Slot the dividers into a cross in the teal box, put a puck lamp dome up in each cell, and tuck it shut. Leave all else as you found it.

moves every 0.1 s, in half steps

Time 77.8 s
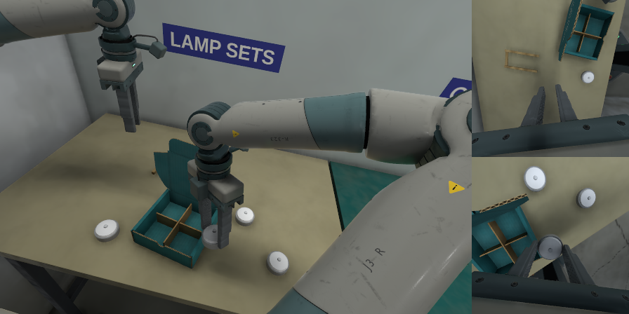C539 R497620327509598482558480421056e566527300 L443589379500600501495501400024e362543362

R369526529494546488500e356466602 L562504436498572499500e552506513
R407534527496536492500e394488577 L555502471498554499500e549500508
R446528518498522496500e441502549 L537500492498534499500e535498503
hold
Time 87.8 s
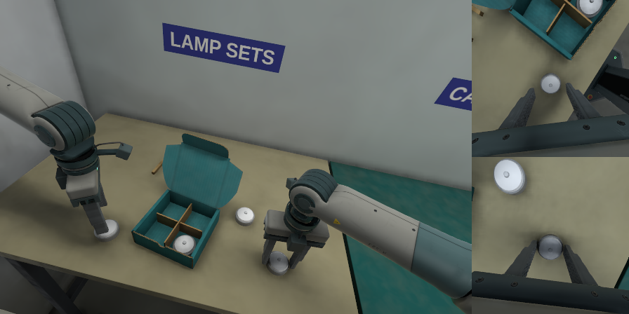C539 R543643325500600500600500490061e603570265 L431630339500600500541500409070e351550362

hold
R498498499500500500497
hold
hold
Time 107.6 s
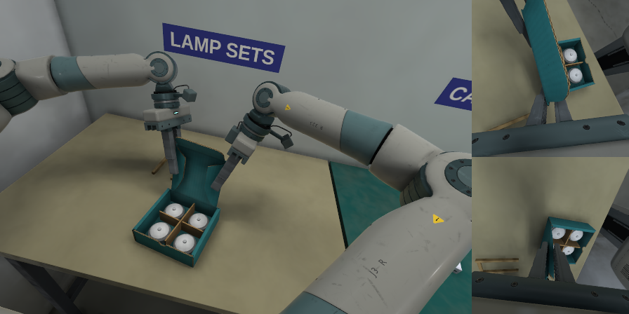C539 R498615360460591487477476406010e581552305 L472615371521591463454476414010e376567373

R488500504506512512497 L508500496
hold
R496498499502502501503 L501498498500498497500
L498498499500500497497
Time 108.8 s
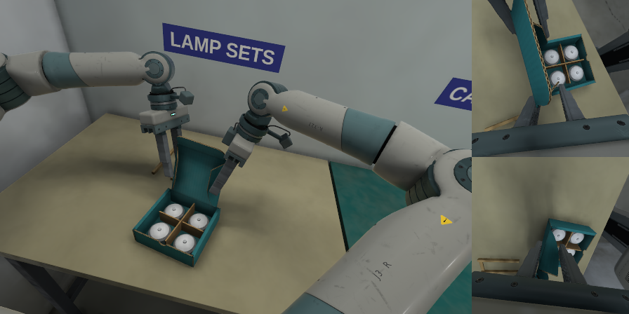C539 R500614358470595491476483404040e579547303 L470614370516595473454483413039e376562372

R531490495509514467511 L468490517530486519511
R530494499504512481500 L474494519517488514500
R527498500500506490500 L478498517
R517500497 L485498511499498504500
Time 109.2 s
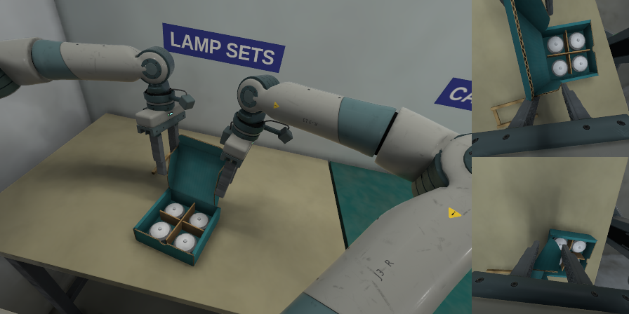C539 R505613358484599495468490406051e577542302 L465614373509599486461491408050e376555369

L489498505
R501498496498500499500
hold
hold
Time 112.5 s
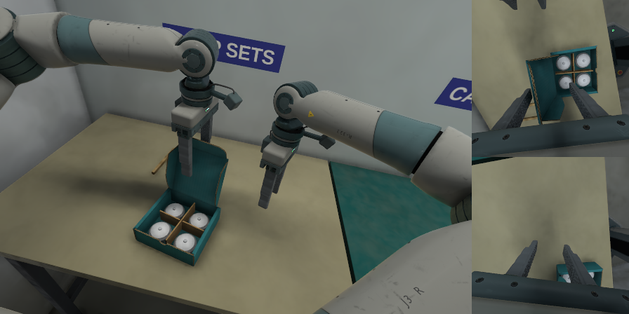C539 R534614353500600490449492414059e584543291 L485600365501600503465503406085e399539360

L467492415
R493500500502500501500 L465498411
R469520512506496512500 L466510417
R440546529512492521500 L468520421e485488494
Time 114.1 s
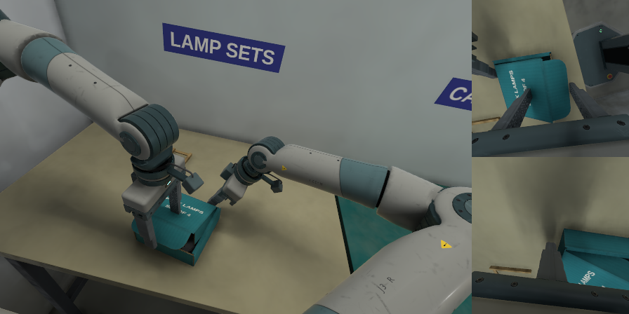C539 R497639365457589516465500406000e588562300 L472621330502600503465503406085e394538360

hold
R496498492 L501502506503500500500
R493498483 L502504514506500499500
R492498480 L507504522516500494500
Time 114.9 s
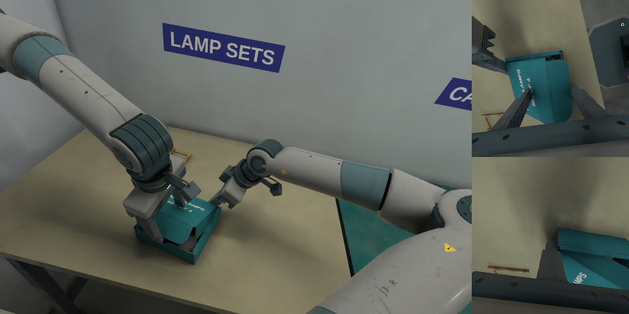C539 R496639363458589517465501406000e589562299 L474622336507598519465520408086e395534358

L512530535507500497500
L509532526497500500500
L504536515488498504500
L500536507482498504500
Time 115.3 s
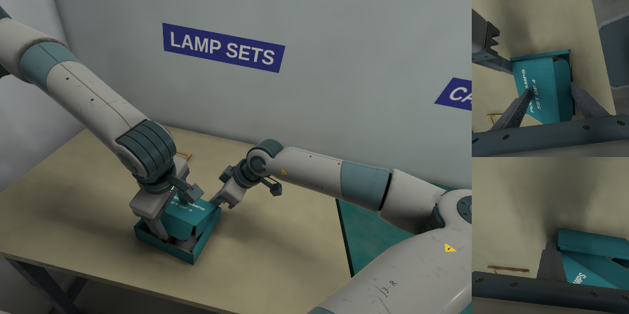C539 R496639363458589517465501406000e589562299 L475626340507598521465522409087e396536359

L497534500479498505500
L498524499482500504500
hold
hold
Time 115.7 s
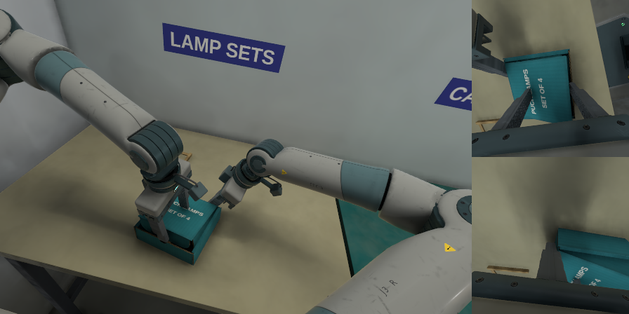C539 R496639363458589516465500406000e589562299 L475629340505599514465515408086e396540361

hold
hold
L495500494500502500500
L491500489501502498507
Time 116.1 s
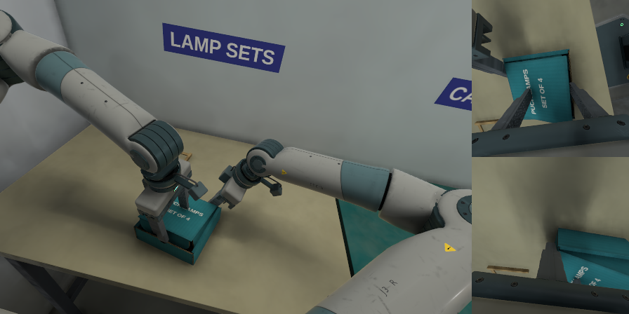C539 R496639363458589516465500406000e589562299 L475629340505599513465514407086e396541362

L489500487500502500500
L493502490496502502500
L497504493489502505500
L498508496481500506500
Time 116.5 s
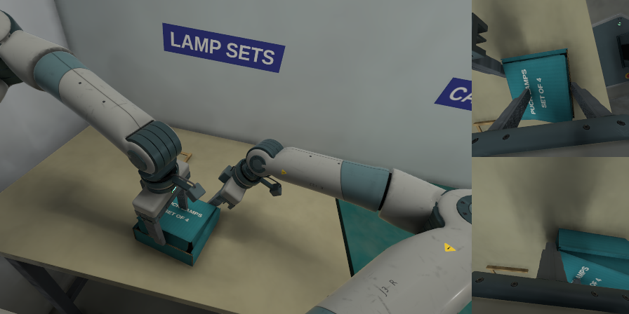C539 R496639362457589516465500406000e589562299 L474629339504599511464512408093e396541362

L498510496474500509500
L498510496473500510500
L498510499476500510500
L498510499481500506500
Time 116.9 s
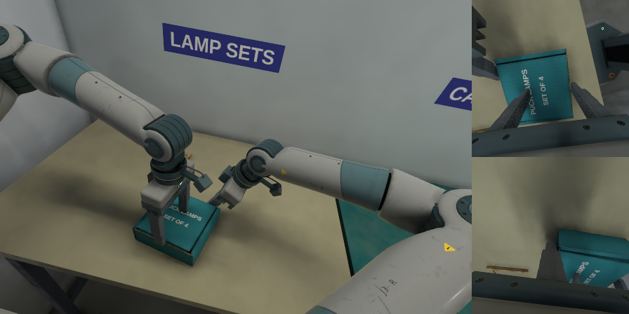C539 R496639362457589516465500406000e589562299 L474631338500600499464499407092e396547365

hold
hold
hold
L498502499499502502500
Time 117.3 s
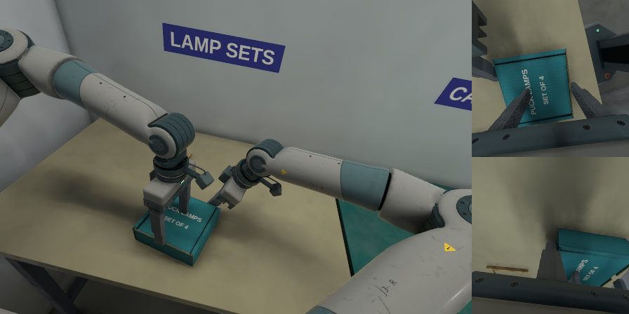C539 R496639362457589516465500406000e589562299 L474631338498600495464494407092e395549366

hold
hold
hold
R510480507 L498490499
R523460512 L498474499e496486495
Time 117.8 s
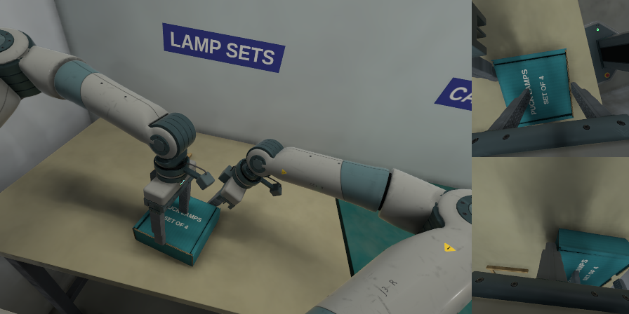C539 R496639362457589516465500406000e589562299 L474631338498600495463494407092e396549366

R545430510 L498442499e492470487
R559408500 L493412500e484456481
R572396485 L467396516e453456484
R577394471500500500540 L434394534e419462486
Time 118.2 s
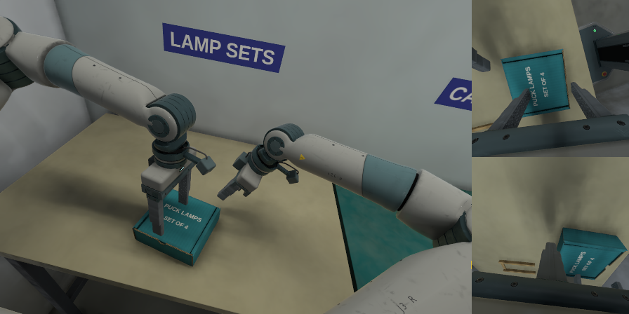C539 R505626363457589516465500406000e592560291 L473620339498600494463494407092e393543363

R580398464500500500540 L398416557e384482494
R578404460500500500540 L373440572500498500497e364502499
R568418463498500499540 L357466580e355518500
R552438468498500499540 L357478580e359526495
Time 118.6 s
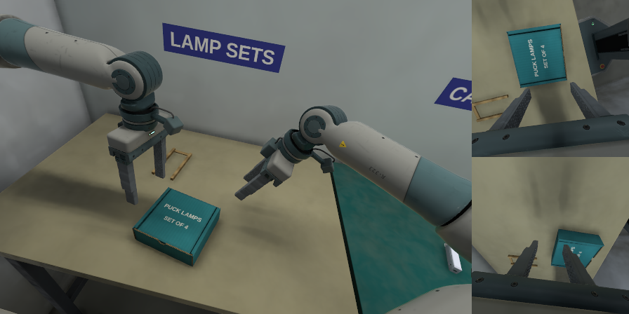C539 R518610357457589517465500406072e597560278 L455608350498600494463494407089e372541363

R531462480498500499518 L378488568e383526492
L404492552e413522492
R503492495 L441496531e450514494
hold
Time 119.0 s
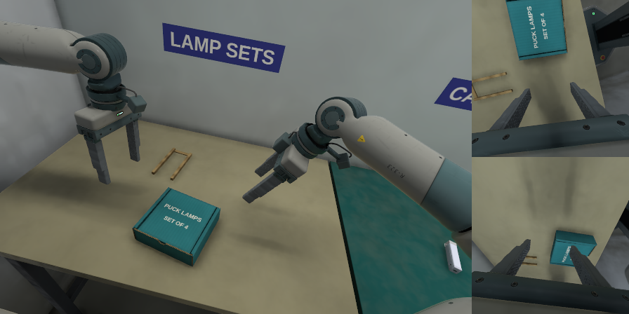C539 R522606355457589516465500406090e598560275 L438607360498600494464494407089e355545361

hold
hold
L498498499
hold
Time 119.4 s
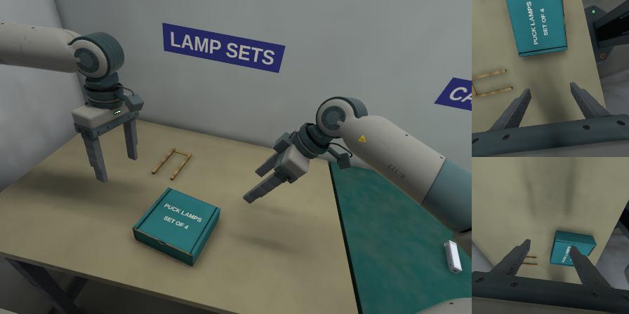C539 R522606355457589516465500406090e598560275 L437607360498600494464494407089e354545361

hold
hold
hold
hold
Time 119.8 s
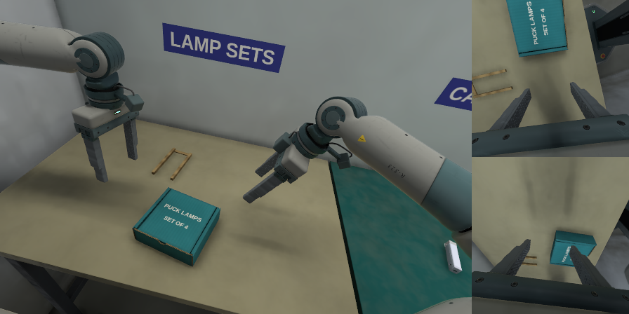C539 R522606355457589516465500406090e598560275 L437607361498600494464494407089e354545361

hold
hold
hold
hold
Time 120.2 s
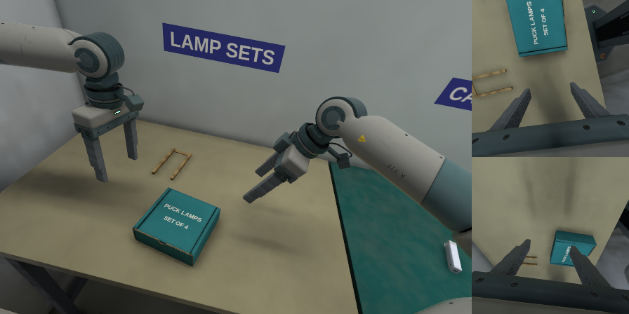C539 R522606355457589516465500406090e598560275 L437607361498600494464494407089e354545361

done
